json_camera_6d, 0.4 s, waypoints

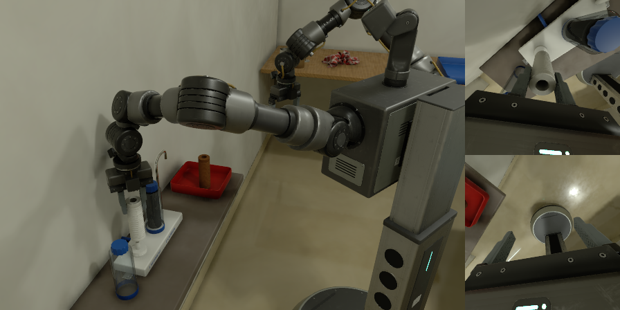R 192 -150 1532, 0 87 49, 79 -30 54, 110. L -267 139 1106, 0 87 49, 90 -21 37, 41. Base. Camera 854, 0 -87 -49
{"right": {"position": [0.192, -0.150, 1.532], "rotation": [-0.619, -0.385, 0.684, 0.785, -0.303, 0.540], "gripper": 0.110}, "left": {"position": [-0.267, 0.139, 1.106], "rotation": [-0.428, -0.444, 0.787, 0.904, -0.209, 0.373], "gripper": 0.041}, "base": [0.000, 0.000, 0.000]}

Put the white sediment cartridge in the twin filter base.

{"right": {"position": [0.193, -0.150, 1.531], "rotation": [-0.619, -0.386, 0.684, 0.785, -0.303, 0.540], "gripper": 0.110}, "left": {"position": [-0.271, 0.142, 1.105], "rotation": [-0.433, -0.445, 0.784, 0.902, -0.208, 0.379], "gripper": 0.037}, "base": [0.000, 0.000, 0.000]}
